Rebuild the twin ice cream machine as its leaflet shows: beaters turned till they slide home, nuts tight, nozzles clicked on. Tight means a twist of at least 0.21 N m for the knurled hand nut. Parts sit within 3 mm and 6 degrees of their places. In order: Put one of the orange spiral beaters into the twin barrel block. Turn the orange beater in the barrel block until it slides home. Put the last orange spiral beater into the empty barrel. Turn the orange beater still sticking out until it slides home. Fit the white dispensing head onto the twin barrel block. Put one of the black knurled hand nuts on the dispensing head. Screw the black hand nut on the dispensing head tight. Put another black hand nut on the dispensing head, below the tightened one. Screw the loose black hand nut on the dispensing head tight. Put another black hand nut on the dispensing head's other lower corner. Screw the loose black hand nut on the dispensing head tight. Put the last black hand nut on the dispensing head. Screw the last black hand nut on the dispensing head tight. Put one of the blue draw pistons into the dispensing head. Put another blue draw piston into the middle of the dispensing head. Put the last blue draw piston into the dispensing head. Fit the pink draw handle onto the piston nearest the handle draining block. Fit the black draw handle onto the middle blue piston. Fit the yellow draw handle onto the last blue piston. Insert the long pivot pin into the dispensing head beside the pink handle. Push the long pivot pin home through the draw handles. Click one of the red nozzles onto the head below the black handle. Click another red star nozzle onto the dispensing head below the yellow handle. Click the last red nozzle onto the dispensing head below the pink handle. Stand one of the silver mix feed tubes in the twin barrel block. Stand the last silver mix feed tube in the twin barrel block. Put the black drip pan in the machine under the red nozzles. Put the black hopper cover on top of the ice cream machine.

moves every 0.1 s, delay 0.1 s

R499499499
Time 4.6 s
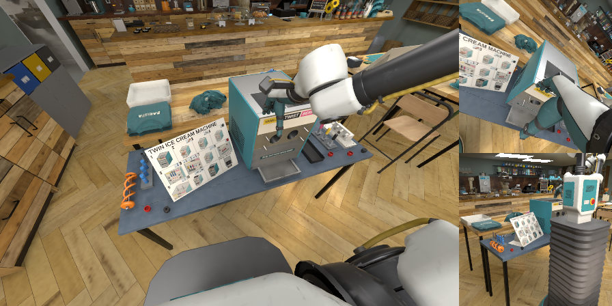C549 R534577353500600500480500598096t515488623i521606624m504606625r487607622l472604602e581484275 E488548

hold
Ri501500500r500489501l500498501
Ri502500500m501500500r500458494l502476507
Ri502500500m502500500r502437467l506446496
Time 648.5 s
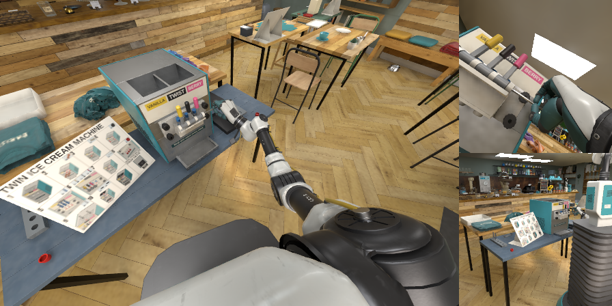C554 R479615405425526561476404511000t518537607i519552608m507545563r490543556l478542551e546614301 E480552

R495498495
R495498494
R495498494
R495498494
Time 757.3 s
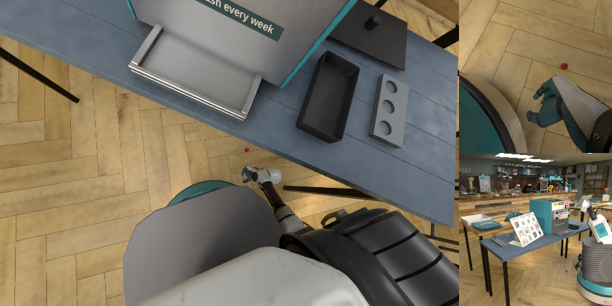C576 R556719258470582452492548587017t515525625i515570625m506543574r490540567l479539560e574611202 E480552

hold
hold
hold
hold
hold
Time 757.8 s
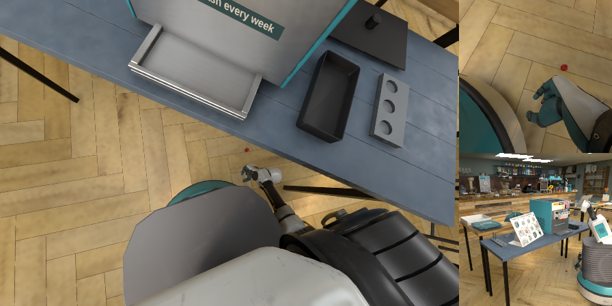C576 R556720258470582452492548587017t515525625i515570625m506543574r490540567l479539560e574611204 E480552

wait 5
R500500500
hold
hold
hold
Rt497485500i502506501m499498502r499499503l500500503
Rt496481500i502509501m499501505r499501504l500501504
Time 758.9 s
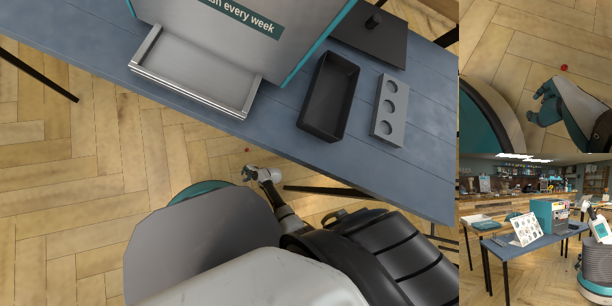C576 R556720258470582452492548587020t515522625i515571626m506543575r490540567l479539560e574611204 E480552

Rt497483500i502509501r499501505l499500504
Rt498489500i503509500m500502505r499501505l499500504
Rt499493500i503509500m500502505r499501505l499501504
Rt499493500i504509500m500502505r499501505l499501504
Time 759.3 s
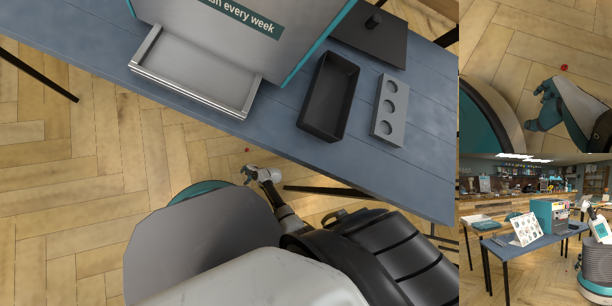C576 R556720258470582452492548587046t511503625i519583626m506545581r489541574l478539566e574611204 E480552

Rt499493499i502509499m499502505r500502505l499501504
Rt500494499i502509499m500503505r500502505l499501504
Ri501509499m500503505r500502505l499502504
Rt500498500i501509499m500503505r500502505l500502504
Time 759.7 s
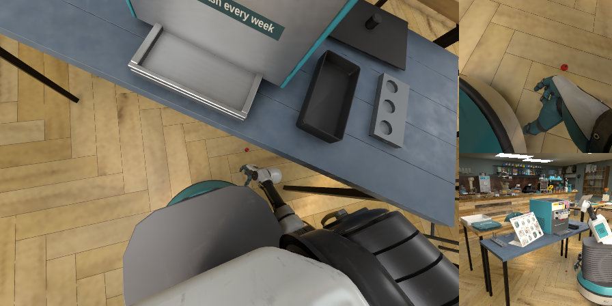C576 R556720258470582452492548587061t511495624i522595626m505548588r488543580l476541571e574611204 E480552

Ri501509498m500503505r500503505l500502504
Ri501509498m500503505r500503505l500502504
Ri501509497m500504505r500503505l500502504
Ri500509497m499504505r500503505l500503504 B503500500
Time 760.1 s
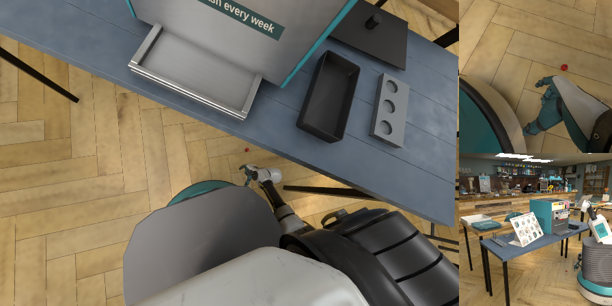C576 R556720258470582452492548587070t510494624i523607623m505552594r489547587l476544576e574611204 E480552

Ri500508497m499504504r500504504l500503504 B512501500
Ri500508496m500504504r500504504l500503504 B522503500
R500499500500500499500i501508496m500505504r500504504l500503504 B524503500
Ri501508496m500505504r500504504l500503504 B517502500
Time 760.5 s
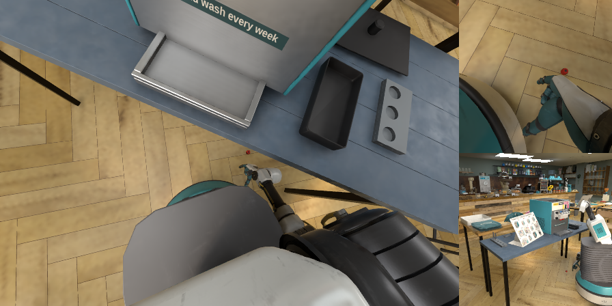C576 R556720258470582452492548587078t510494624i523617619m505557600r489551592l476547582e574611203 E480552

Ri501508496m500505504r500504504l500504503
Ri500505497m500505504r500505504l500504503
Ri500503498m500506504r500505504l500504503
Ri500503498m500506504r500505504l500504503
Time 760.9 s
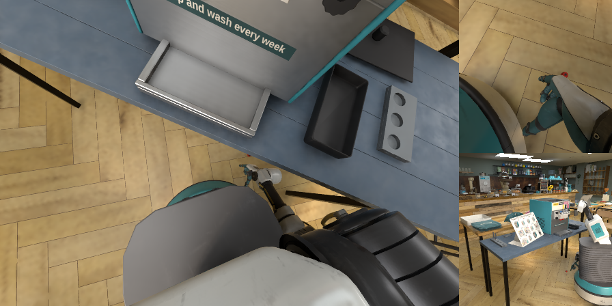C576 R556720258470583452492548588085t510494624i524625614m505564605r488557598l476552586e574611204 E480552

Ri500503498m500506503r500505504l500504503
Ri500503498m500506503r499505503l500505503
Ri500503498m500506503r499506503l500505503
Ri501503498m500506503r500506503l500505503
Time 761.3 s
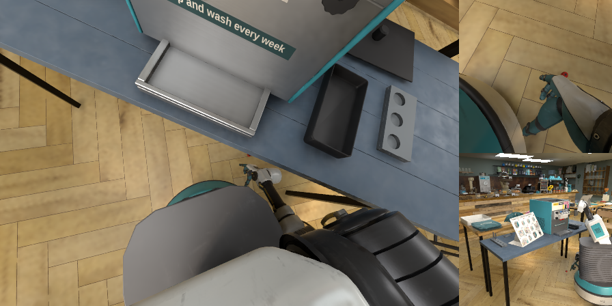C576 R556720258470583452492548588091t510494624i524629612m504572609r488564602l476558590e574611204 E480552

Ri501503498m500507502r500506503l499505502
Ri501503498m500507502r500506503l499505502
Ri500503498m500507502r500506502l499505502
Ri500503497m500507502r500507502l499505502
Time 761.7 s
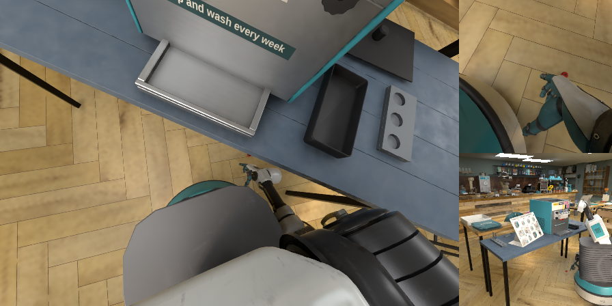C576 R556720258470583452492548588096t511494624i525632609m504581612r488572606l475564593e574611204 E480552

Rm500507502r500507502l499505502
Ri500503497m500507501r499507502l499506501
Ri500503497m500508501r499507501l500506501
Rm500508501r499507501l500506501
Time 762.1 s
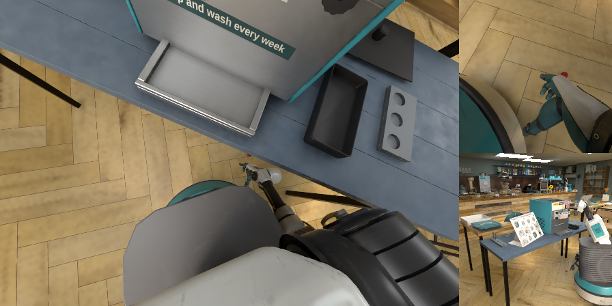C576 R556720258470583452492548588096t511494624i525631609m504590614r487581608l474571595e574611204 E480552

Rm500508500r500507501l499506501
Rm500508500r500507501l499506501
Rm500507500r500506500l499505500
Rt514508502i500504497m500507501r500505500
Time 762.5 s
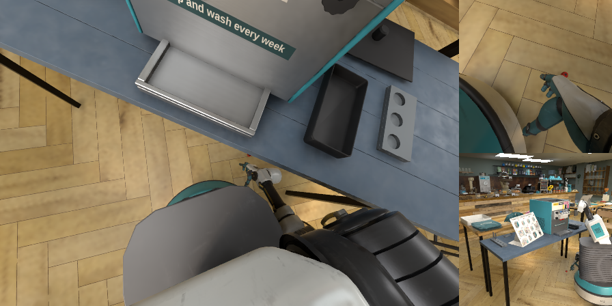C576 R556720258470583452492548588096t510494624i525631610m504600615r487589609l473579596e574611204 E480552

Rt544531499i501505495m500517503r499509502l499504501
Rt560558483i502509491m500534499r498527503l496514503
Rt546577463i502509490m500543489r497542495l492528499
Rt505579453i501507492m500533484r497541487l490533492
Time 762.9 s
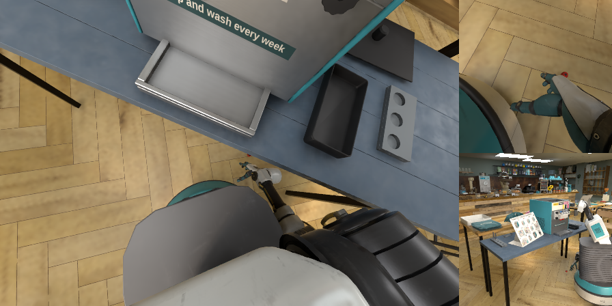C576 R556720258470583452492548588073t574549609i526637604m504637614r485619612l469596599e574611204 E480552

Rt483554466i501505494l492526488
Rm500505495l495514490
Rt489508496r499504496
Rt495503499i500504496l499502498
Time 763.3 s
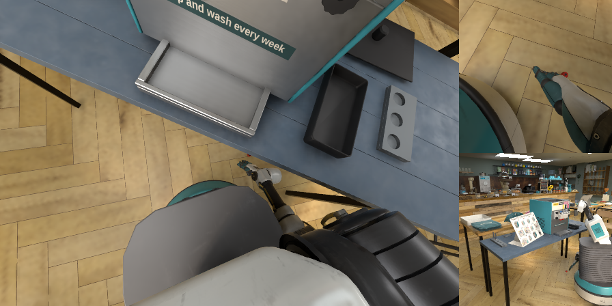C576 R556720258470583452492548588029t558602575i526639602m504653602r483644599l460622586e574611204 E480552

R501500502499501499500
R502503504498503497500i500503496
R504505507497506494500i500503496
R505507509496507493500i501504495
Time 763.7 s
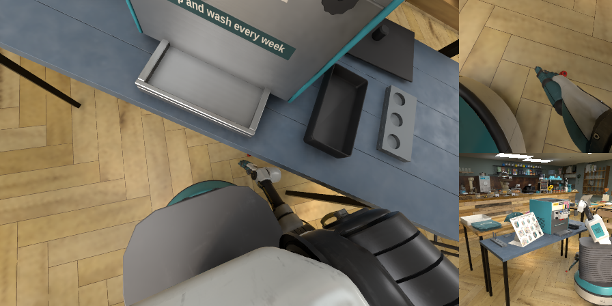C576 R557722260471583451498550586028t556604575i526641600m504653602r482645597l460623585e572613205 E480552

R505507511496508492500t501500499i501504495
R504507512496508491500
R504506511497509491500t500500499i500502497
R504506512497509491500
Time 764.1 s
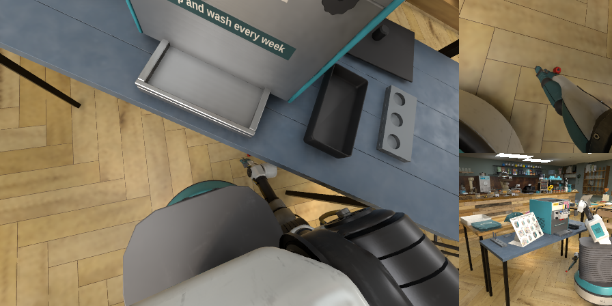C576 R559725264475583450513554583029t556604574i527643598m504653602r482645597l460623585e568615210 E480552

R503505512497509491500i500502497
R502504514498508491500i500502498
R504505516499506493500t500500501
R505506519500503495500i500502497
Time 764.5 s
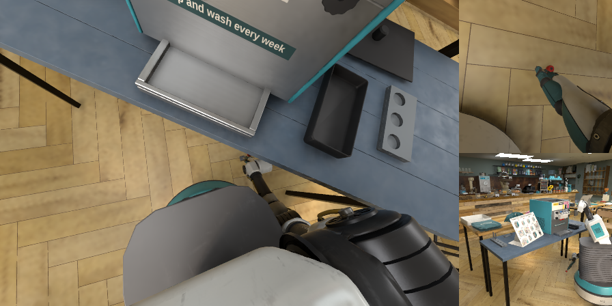C576 R561728269478584450529555579030t556604574i527644596m504653602r482645597l460623585e563618216 E480552

R507506521501501497500
R508505522i500499500
R509506522501500499500t501500500i500499501
R509506522
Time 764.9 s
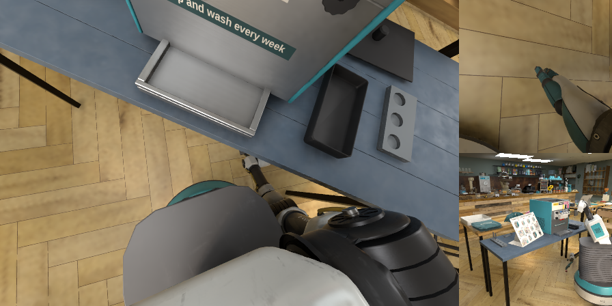C576 R564731278480585451531553579030t556604575i527644596m504653602r482645597l460623585e561619227 E480552

R508505518501500499500
R506503513
R503501507t498501500
hold
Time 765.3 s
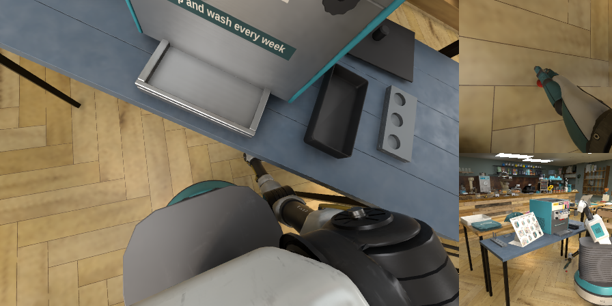C576 R567733284480585451531553579030t557603575i527644596m504653602r482645597l460623585e560619235 E480552

hold
Rt501500500
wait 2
Rt499500500
Rt498501500
hold
Rt500501500
Rt500500499
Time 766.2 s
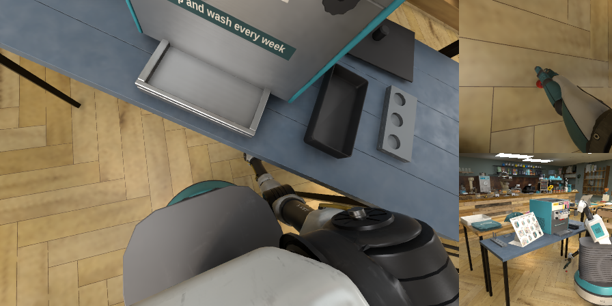C576 R567733284480585451531553579030t557604574i527644596m504653602r482645597l460623585e560619235 E480552

R499499500t501500500
R500501500t499500500
R500503500501500500500
R500504499
R499504500501500499500t498501500
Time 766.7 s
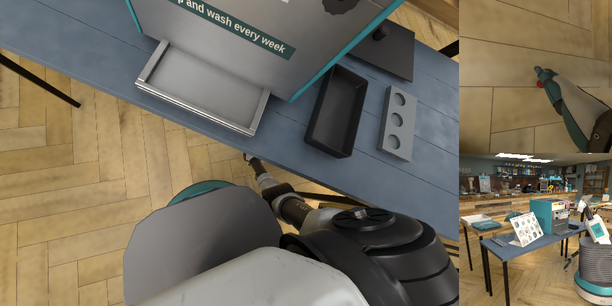C576 R567735284480585452531552579030t557603574i527644596m504653602r482645597l460623585e559619237 E480552

R500504500501500499500
R500504499
R500504499502500499500
R500504499
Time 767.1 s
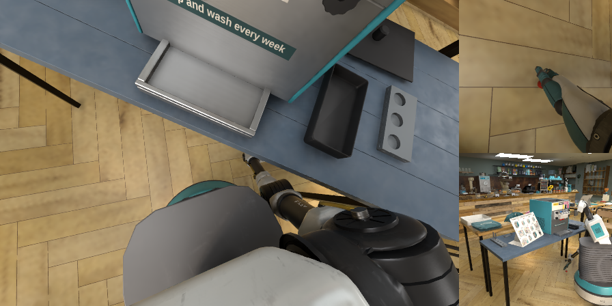C576 R566737284481586453532551580029t555604574i527644596m504653602r482645597l460623585e557619240 E480552

R500504498
R499503498501500500500
R498503497
R498503496501500500500
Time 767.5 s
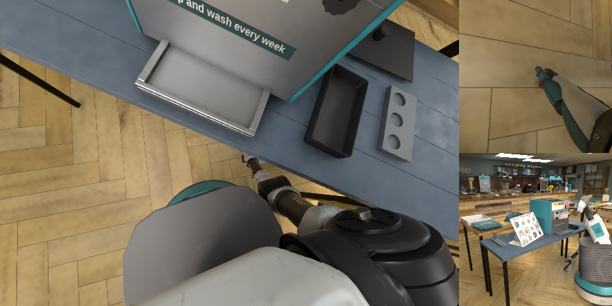C576 R566740283481587454532550581029t555604574i527644596m504653602r482645597l460623585e556618243 E480552

R498501496
R498498495
R498497494499500500500
R497497494
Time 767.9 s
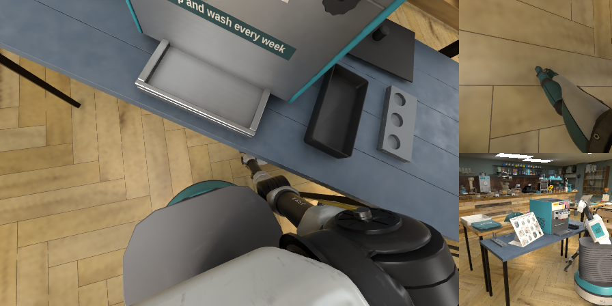C576 R566740281481587454532550581029t555604574i527644596m504653602r482645597l460623585e555619241 E480552

R497497494499500500500
R498497493499500500500
R498497495499500501500
R498497494
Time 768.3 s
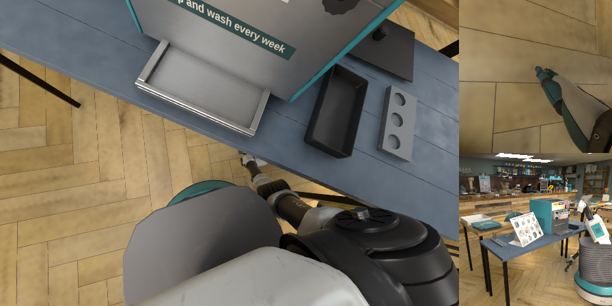C576 R565740279481586453532551580029t555604574i527644596m504653602r482645597l460623585e556619239 E480552

R498497494499500500500
R497497494499500500500
R497496495499500500500
R498496494499500501500
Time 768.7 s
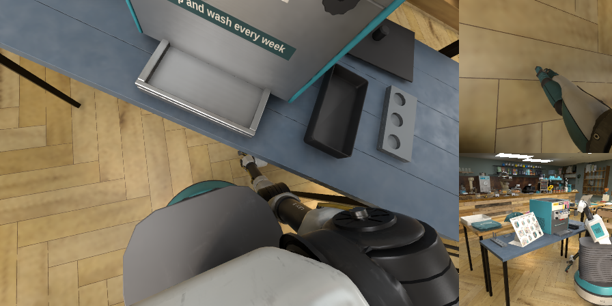C576 R564739277481585452532552579029t555604574i527644596m504653602r482645597l460623585e556619236 E480552

R498497494499500501500
R499497494499500501500
R498497494498500501500
R498497494
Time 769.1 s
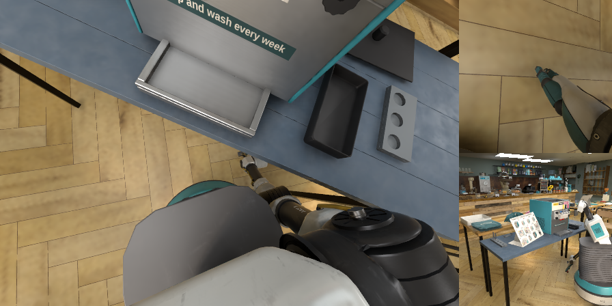C576 R563739274479584450531554578029t555604574i527644596m504653602r482645597l460623585e557619233 E480552

R498497495499500501500
R498497494499500501500
R499497495
hold
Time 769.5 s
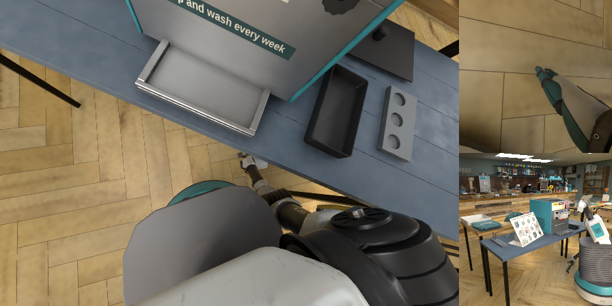C576 R562738272479583449530556577029t555604574i527644596m504653602r482645597l460623585e557619231 E480552

hold
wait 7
Rt502497501
hold
Rt511494502
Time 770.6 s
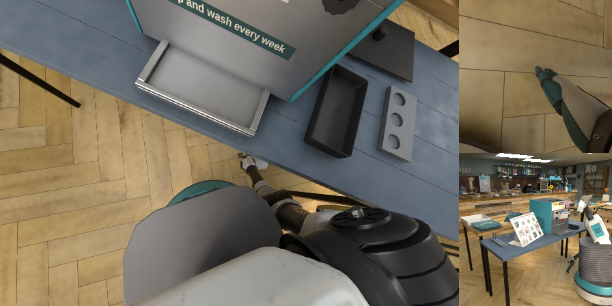C576 R562738272478583449530556577031t556602575i527644596m504653602r482645597l460623585e557619231 E480552

R500498500t517491501
Rt515491501
Rt506495501
Rt502498500
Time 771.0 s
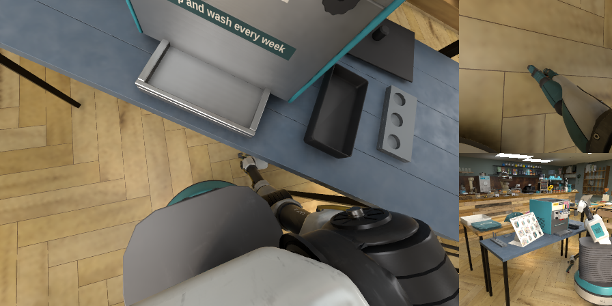C576 R562738272478583448530556577041t573593577i527644596m504653602r482645597l460623585e557619231 E480552

Rt502499499
Rt502499500
Rt501496505
Rt499495508
Rt500493508
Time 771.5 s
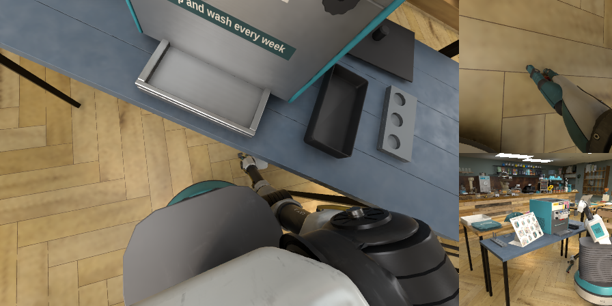C576 R562738272479583449530556577043t574591579i527644596m504653602r482645597l460623585e557619231 E480552

Rt501493506
Rt502493505
Rt504490506
Rt506488506
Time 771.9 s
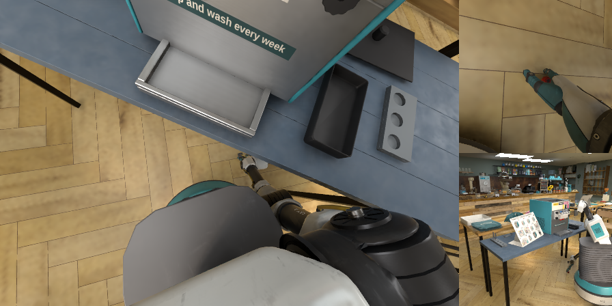C576 R562738272479583449530556577051t575582587i527644596m504653602r482645597l460623585e557619231 E480552

Rt506489505
Rt505490504
Rt503492503
Rt500494504
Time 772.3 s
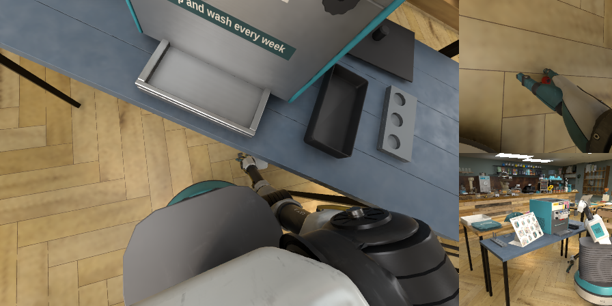C576 R562738272479583449530556577065t582569594i527644596m504653602r482645597l460623585e557619231 E480552

Rt500494503
R501498498500497500500t501494502
R503498495500494500500t502494502
R505499491501490500500t505492500
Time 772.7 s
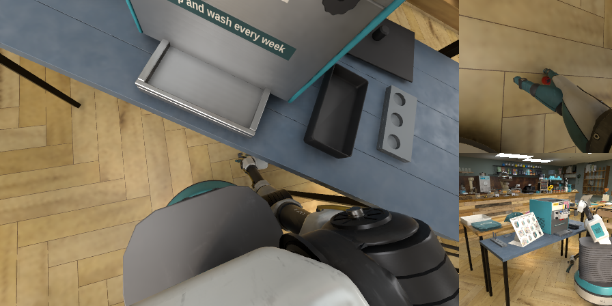C576 R562738272480583448528556578072t582561597i527644596m504653602r482645597l460623585e558619230 E480552

R507499489502488499500t504492501
R507499488502486499500t500493502
R508499488501486499500t501493502
R507499487501488500500t501493502
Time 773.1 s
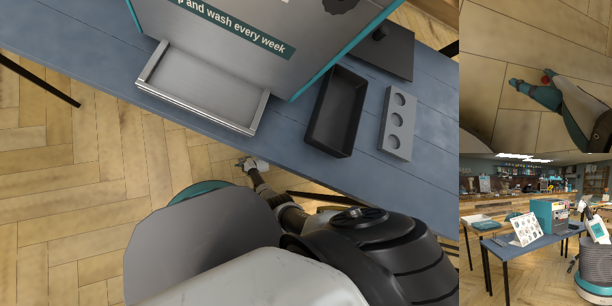C576 R565739267489584447515554583081t585552600i527644596m504653602r482645597l460623585e559619227 E480552

R506499486501490500500t504492500
R504499486501490500500t502493500
R504499487501491499500t500494502
R503499486500494500500t500493502
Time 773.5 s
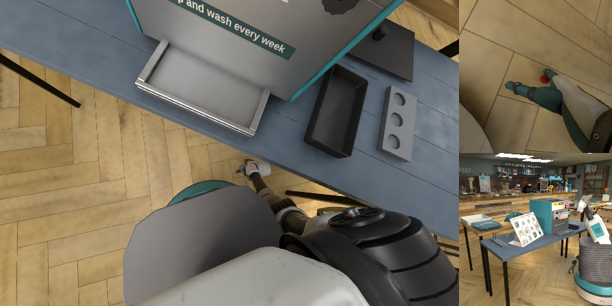C576 R568739262498585447502553585090t588543600i527644596m504653602r482645597l460623585e561619222 E480552

R501498488t501492501
R500497488499499501500t498493502
R500497488t499494502
R500497488499500501500t501492500
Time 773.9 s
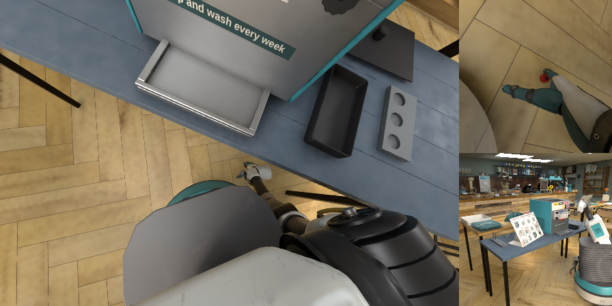C576 R569739257499584446499554584096t587535603i527644596m504653602r482645597l460623585e562618219 E480552

R500498488t502491500
R500497489499500501500
R500497489498500501500t501493500
R500497491t498493502
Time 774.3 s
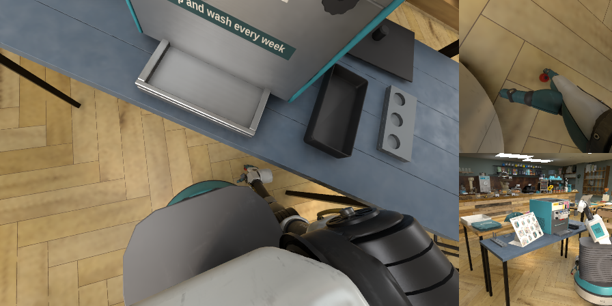C576 R569738253498584445498555584096t589526604i527644596m504653602r482645597l460623585e563617215 E480552

R500498493t497494502
Rt496494503
Rt497493502
Rt499492500
